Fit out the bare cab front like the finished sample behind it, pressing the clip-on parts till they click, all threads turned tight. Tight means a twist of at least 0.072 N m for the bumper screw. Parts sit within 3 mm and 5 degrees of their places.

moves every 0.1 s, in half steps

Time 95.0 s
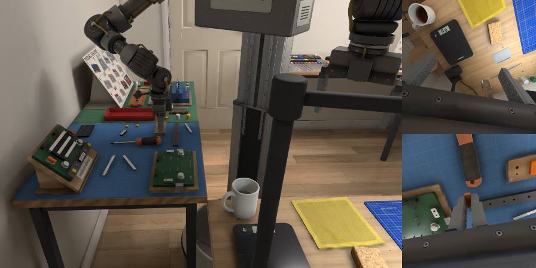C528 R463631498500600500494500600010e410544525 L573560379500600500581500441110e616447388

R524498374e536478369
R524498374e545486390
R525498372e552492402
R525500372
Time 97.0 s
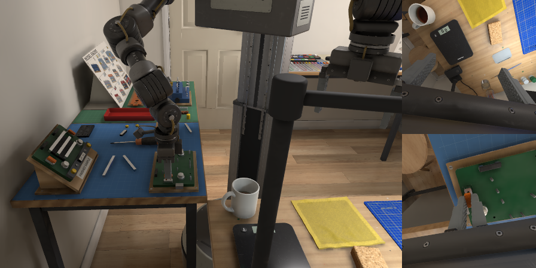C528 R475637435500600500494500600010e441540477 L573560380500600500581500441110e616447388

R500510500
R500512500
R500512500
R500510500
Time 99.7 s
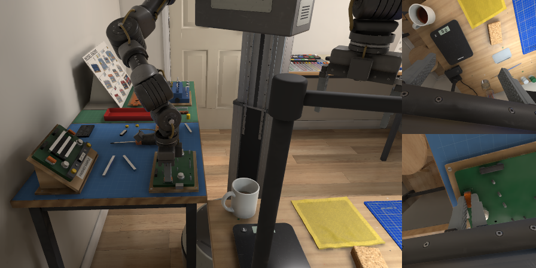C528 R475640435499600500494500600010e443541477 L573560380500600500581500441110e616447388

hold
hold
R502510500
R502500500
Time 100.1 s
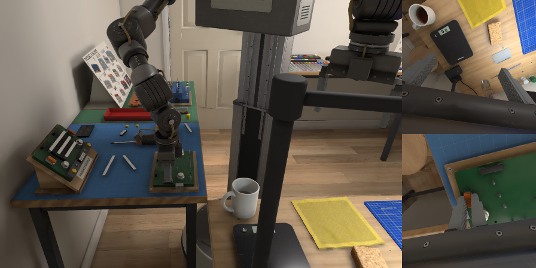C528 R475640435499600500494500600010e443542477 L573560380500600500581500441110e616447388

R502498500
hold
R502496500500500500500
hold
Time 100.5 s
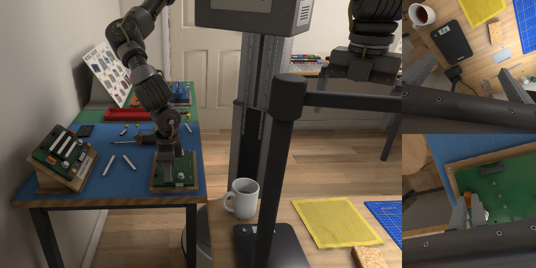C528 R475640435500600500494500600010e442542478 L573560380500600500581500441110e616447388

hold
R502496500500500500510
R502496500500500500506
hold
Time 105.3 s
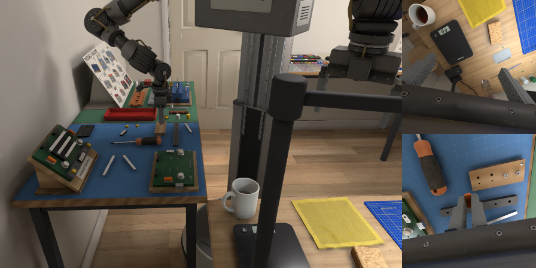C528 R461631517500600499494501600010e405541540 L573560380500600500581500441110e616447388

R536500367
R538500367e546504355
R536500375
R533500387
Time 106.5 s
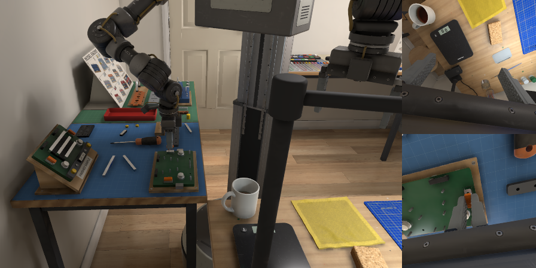C528 R472636479500600500494500600010e420545503 L573560380500600500581500441110e616447388

R500502500
R500504500500500498500
R500506500
R500506500
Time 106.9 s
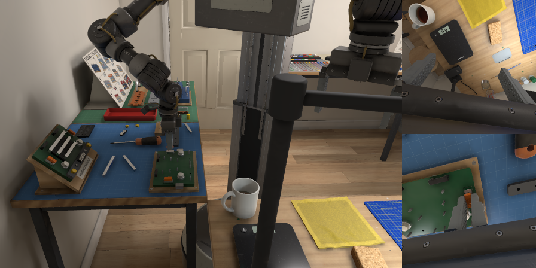C528 R472637479500600500494500600010e420545503 L573560380500600500581500441110e616447388

R500508500
R500512500
R500512500
R500512500
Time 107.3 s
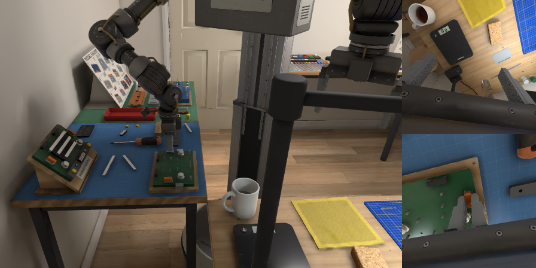C528 R472639479500600500494500600010e421546504 L573560380500600500581500441110e616447388

hold
hold
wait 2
R500504502
R500508502
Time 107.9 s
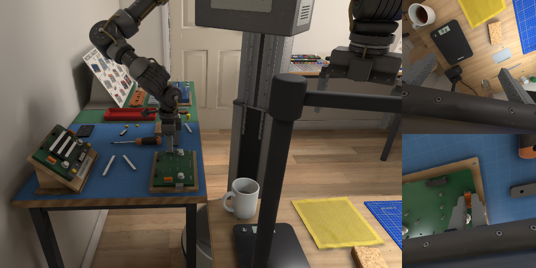C528 R472640478500600500494500600010e421547504 L573560380500600500581500441110e616447388

R500516502
R500522502
hold
hold
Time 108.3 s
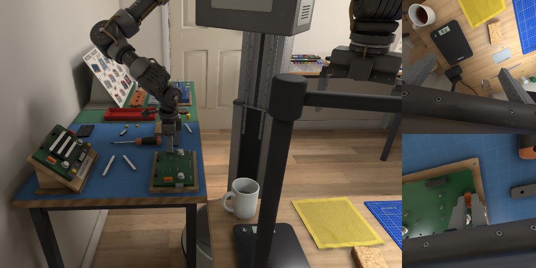C528 R472640478500600500494500600010e421547504 L573560380500600500581500441110e616447388

hold
R500510500
R500500502
R500496502
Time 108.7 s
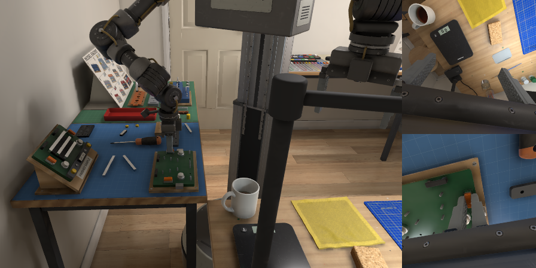C528 R472640478500600500494500600010e421547504 L573560380500600500581500441110e616447388

hold
hold
hold
R500496500500500500510
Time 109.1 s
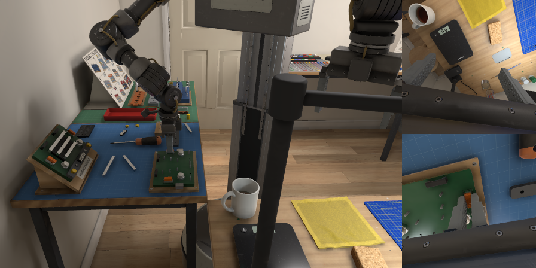C528 R472640478500600500494500600010e421547505 L573560380500600500581500441110e616447388

R500496500500500500506
hold
hold
R500494502
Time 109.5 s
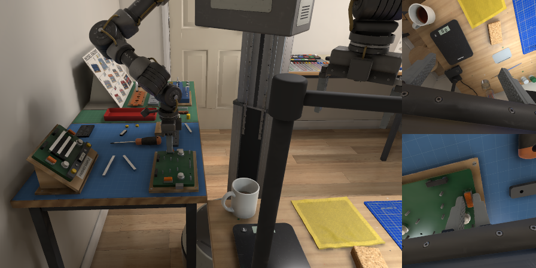C528 R472639479500600500494500600016e421547504 L573560380500600500581500441110e616447388

R500482500
R493474504500504500500
R479476511500512500500
R452484527502526500500
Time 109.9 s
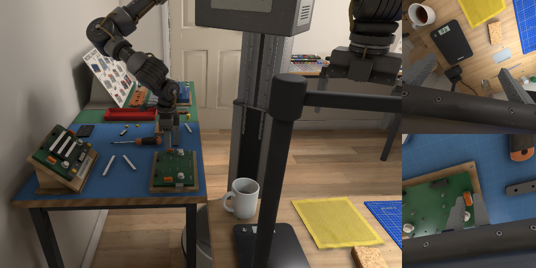C528 R469635480500600500500500600016e418544505 L573560379500600500581500441110e616447388

R421492542500538500500
R398498552500546500540e436468597
R388502560500550500540e437464610
R388500560500550500540e447462610
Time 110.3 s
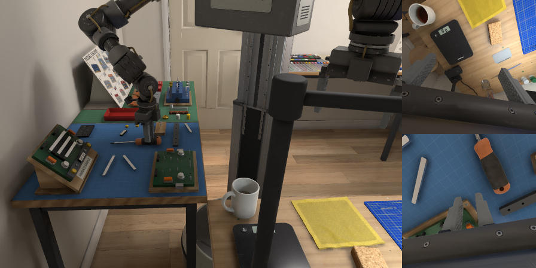C528 R449634490500600500531500595030e407539522 L573560380500600500581500441110e616447388

R388500560500550500540e457462611
R386500559500550500533e466460607
R388500558500550500500e475460597
R386500559500550500500e481460590
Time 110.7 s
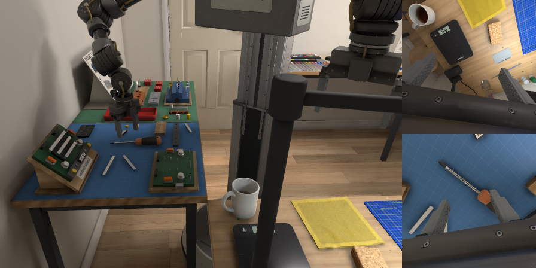C528 R427634502500600500562499578070e400531544 L573560380500600500581500441110e616447388

R386500559500550500500e488464579
R386500559500550500500e492466572
R388500558500550502500e495468561
R388500558500550502500e497472551
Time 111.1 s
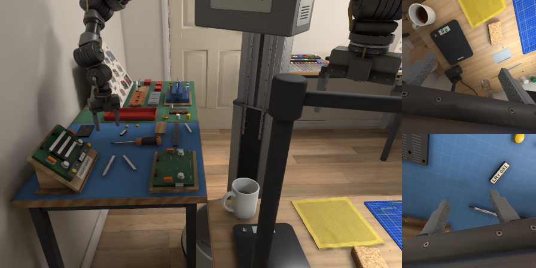C528 R404635514500600500585500552070e398524558 L573560380500600500581500441110e616447388

R388498558500548500500e500476541
R390504558500548500500e501486529
R392516557500550500500e503498513
R411524549500544500500
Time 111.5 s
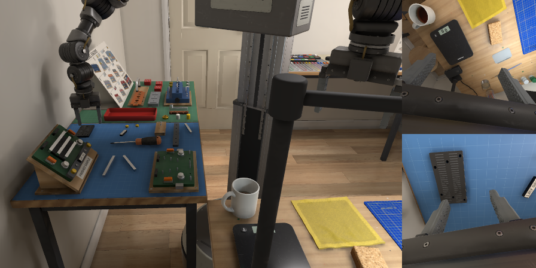C528 R382636525501600500598499520070e398521564 L573560380500600500581500441110e616447388

R433526534500532502500
R464520518500518502500
R486508507
hold
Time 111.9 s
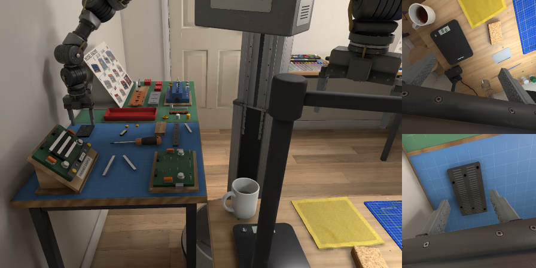C528 R375640529501600500600499509070e398524563 L573560380500600500581500441110e616447388

hold
R500500500
R500504500
R500516500500502500500
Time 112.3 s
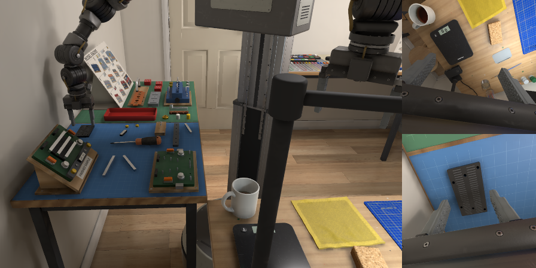C528 R375640529500600500600500509070e398524563 L573560380500600500581500441110e616447388

R502528499
R502534500
R502532500
R502522500
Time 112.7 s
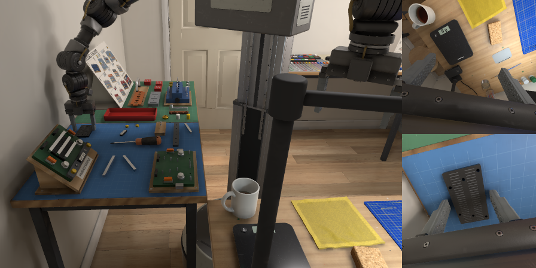C528 R375647529500600500600500508070e400528560 L573560380500600500581500441110e616447388

R500512500502500500460
R500506500502500500460
R500502500500500500460
R500500500500500500460
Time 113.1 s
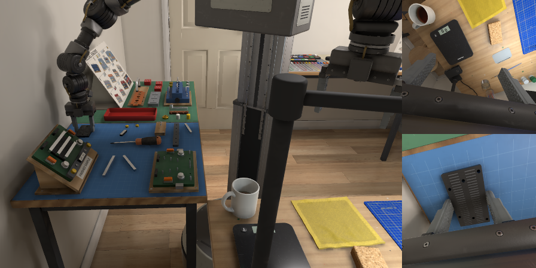C528 R375648529500600500600500508057e400530559 L573560380500600500581500441110e616447388

R500498500500498500490
R502484499500498500490
R507466496500492500490
R526446480500472500500
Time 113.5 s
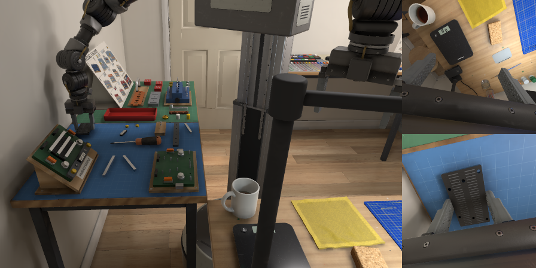C528 R376643528500600500599500512057e399527560 L573560380500600500581500441110e616447388

R551436464500448500500
R579446442500426500500
R599468428500412500500e490484477
R607488422500406500500
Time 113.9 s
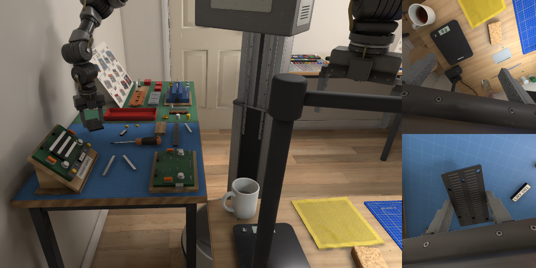C528 R393634516499600500579501561057e397521561 L573560380500600500581500441110e616447388

R610496419500404498500
R609500421500404498500
R610500419500404498500
R609500421500406500500e508524405
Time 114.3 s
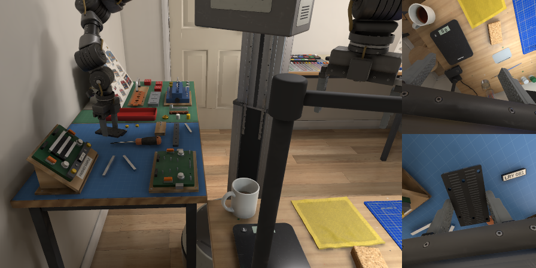C528 R412634502500600500532500595057e397525548 L573560380500600500581500441110e616447388

R610500419500406500500e513522394
R610500419500404500500e521522388
R610500419500404500500e530522384
R610500419500404500500
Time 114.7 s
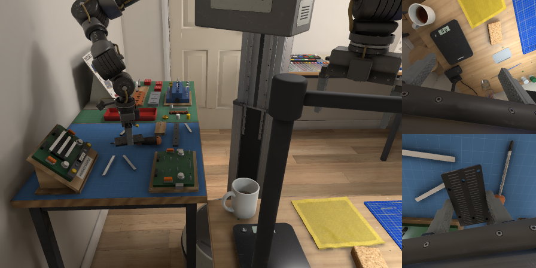C528 R434634486500600500466500594057e401529525 L573560380500600500581500441110e616447388

R609500421500406500500
R609500421500406500500
R612498419500404500500
R609498421500404500500
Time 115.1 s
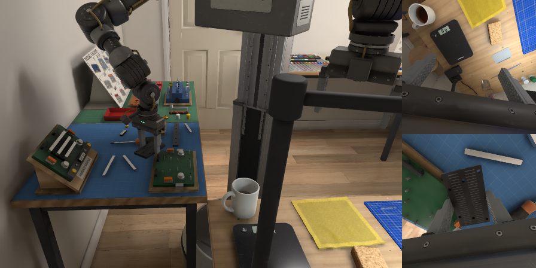C528 R458634468500600500411500546057e413533501 L573560380500600500581500441110e616447388

R604500426500406500500e583496387
R584506439500422500500
R559510455500440500500
R530516479500466498500
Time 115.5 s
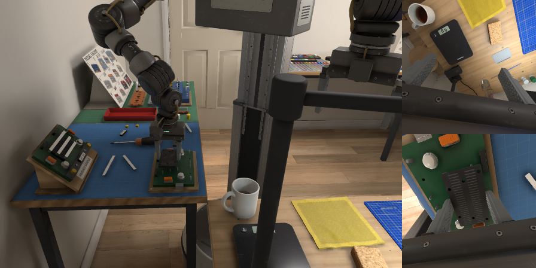C528 R474636457499600500400499497057e428533483 L573560379500600500581500441110e616447388

R510516492499486498500
R500512502
R500504502
hold
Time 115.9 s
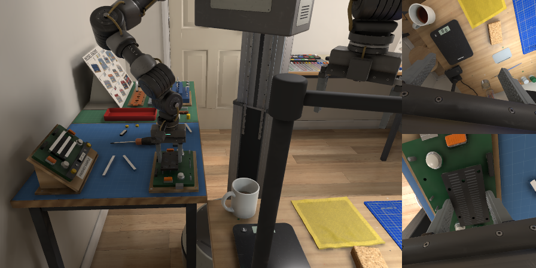C528 R474638457500600500400500494057e429534482 L573560380500600500581500441110e616447388

hold
R500500500
R500502500
R500504500
